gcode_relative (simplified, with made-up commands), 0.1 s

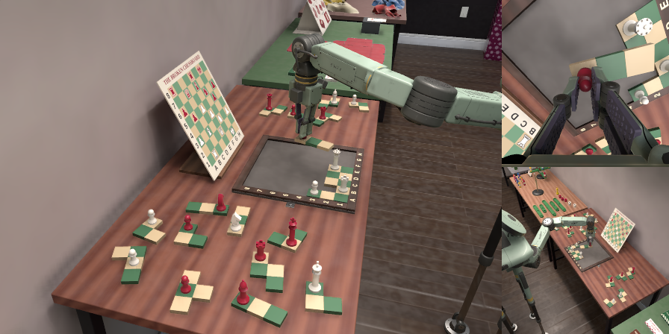R 791 10 143, 0 -1 -100, -80 59 0, 15. Base. Camera 682 1183 731, 19 -83 -53, -97 -23 1

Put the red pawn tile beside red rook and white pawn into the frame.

G91 G1 X10.3 Y25.0 Z-0.8 A0.2 B-0.2 C3.5 S0.2
